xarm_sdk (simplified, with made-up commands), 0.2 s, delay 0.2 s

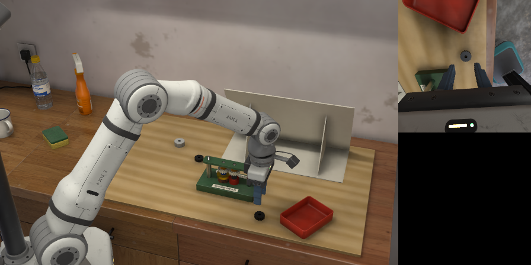R 596 155 94, 0 0 -100, -53 -85 0, 38. Base. Camera 230 -961 1077, 15 82 -55, 98 -19 -2
arm.set_servo_cartesian([596.5, 155.2, 93.6, -179.8, 0.1, -32.0])
arm.set_gripper_position(294)
base.move(0.0, 0.0, 0.0)

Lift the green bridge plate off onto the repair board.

arm.set_servo_cartesian([574.3, 216.8, 145.8, -179.9, 0.2, -31.9])
arm.set_gripper_position(333)
